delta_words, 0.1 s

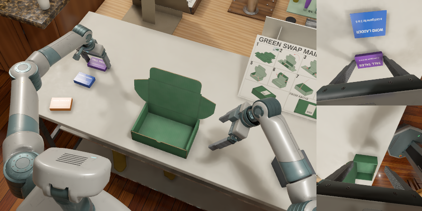R 210 1117 664, -46 87 19, -39 0 -92, 121. L -319 1280 1174, 10 97 24, -93 0 36, 107. Base. Camera 1299, -1 82 58, 100 1 0

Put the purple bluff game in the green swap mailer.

R right 0 L down 1 tipaway 0 close 4
